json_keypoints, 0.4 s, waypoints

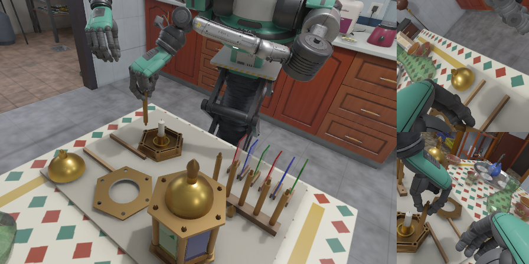R 453 -312 245, -2 27 -96, 89 44 10, 30, tips 15 24 124, 21 69 126, 4 69 125, -12 70 122, -28 72 109. L 514 -167 183, -1 -1 -100, -86 52 0, 5, tips 16 -35 124, 24 -55 125, 7 -55 126, -10 -43 56, -22 -42 51. Base. Camera 1015 194 515, -75 -28 -60, -41 91 10
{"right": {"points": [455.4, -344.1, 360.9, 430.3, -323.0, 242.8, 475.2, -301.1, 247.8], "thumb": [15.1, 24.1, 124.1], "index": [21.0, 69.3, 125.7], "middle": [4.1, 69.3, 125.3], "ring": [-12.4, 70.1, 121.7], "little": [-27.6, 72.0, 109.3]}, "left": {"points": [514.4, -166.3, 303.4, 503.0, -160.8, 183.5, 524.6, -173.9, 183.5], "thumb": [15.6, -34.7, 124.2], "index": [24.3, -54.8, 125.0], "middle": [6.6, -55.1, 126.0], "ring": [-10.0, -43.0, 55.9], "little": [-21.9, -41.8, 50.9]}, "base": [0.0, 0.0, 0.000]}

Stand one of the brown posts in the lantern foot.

{"right": {"points": [455.5, -343.2, 361.7, 430.7, -322.0, 243.6, 475.1, -300.3, 248.6], "thumb": [15.1, 24.7, 124.3], "index": [21.0, 69.8, 125.7], "middle": [4.1, 69.2, 125.4], "ring": [-12.4, 70.5, 121.8]}, "left": {"points": [502.4, -171.9, 282.6, 494.1, -168.4, 162.5, 511.2, -178.7, 162.7], "thumb": [15.6, -47.6, 120.2], "index": [22.3, -48.8, 123.0], "middle": [5.5, -47.1, 122.0], "ring": [-10.1, -43.5, 55.7], "little": [-21.4, -41.2, 50.9]}, "base": [-0.3, -0.1, 0.000]}
